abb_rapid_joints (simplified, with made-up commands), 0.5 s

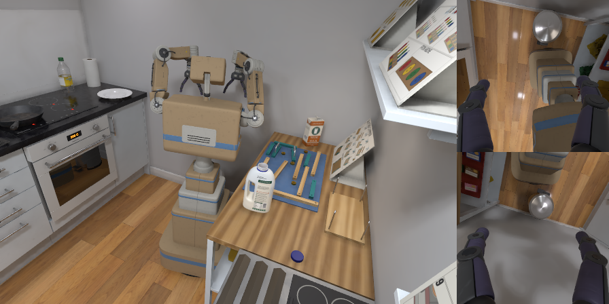R joints 157 -7 -142 68 -49 83 74, 403 -98 294, -5 9 -99, -8 99 9, 126, tips 0 -74 146, 0 74 147. L joints 161 11 -129 89 -76 65 -118, 359 199 280, 0 0 -100, 0 -100 0, 126, tips 0 75 146, 0 -74 147. Torso joints 386. Base. Camera -1334 -357 837, 86 13 -50, 19 -98 7
T_ROB_R: MoveAbsJ [156.9,-7.4,-141.8,67.6,-49.3,83.3,73.7], v10, fine, tool0;
T_ROB_R: g_MoveTo 126.1;
T_ROB_R: Set_thumb [0.0,-74.4,146.1];
T_ROB_R: Set_index [0.0,73.6,146.7];
T_ROB_L: MoveAbsJ [161.0,10.7,-129.2,89.2,-76.5,65.4,-117.9], v10, fine, tool0;
T_ROB_L: g_MoveTo 126.1;
T_ROB_L: Set_thumb [0.0,74.6,146.0];
T_ROB_L: Set_index [0.0,-74.0,146.6];
Set_torso [385.9];
Set_base [0.0,0.0,0.0];

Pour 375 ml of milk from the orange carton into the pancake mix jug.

T_ROB_R: MoveAbsJ [150.0,12.9,-132.3,74.7,-50.3,75.5,59.6], v200, fine, tool0;
T_ROB_L: MoveAbsJ [161.1,10.7,-129.2,89.2,-76.5,65.5,-118.0], v10, fine, tool0;
Set_base [0.2,-0.1,0.0];
